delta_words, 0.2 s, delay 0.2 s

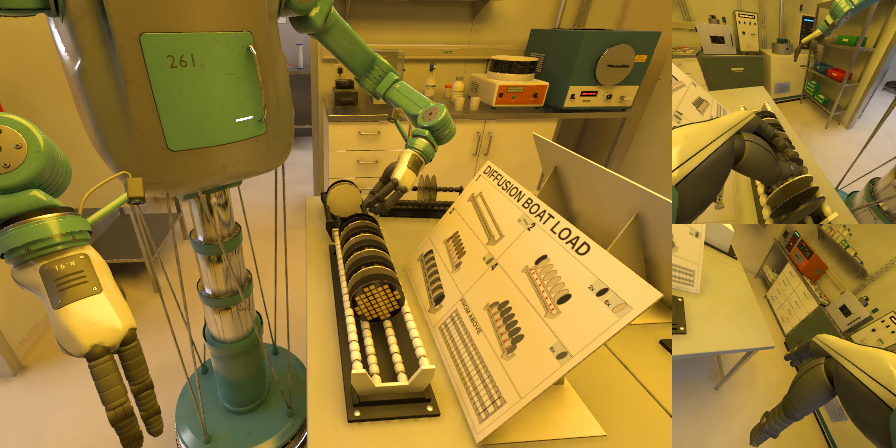R -197 305 226, 0 100 0, 64 0 -77, 96, tips 15 -12 123, 21 106 124, 4 106 125. L 76 340 691, -68 73 8, 1 -9 100, 6, tips 15 -36 125, 21 -57 125, 5 -58 125. Base. Camera 517, 0 50 87, 100 -1 0

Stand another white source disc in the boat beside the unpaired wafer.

R tipaway 0 L right 11 down 12 away 99 ccw 1 tipleft 7t500500499i500500500m500500500 B500500500
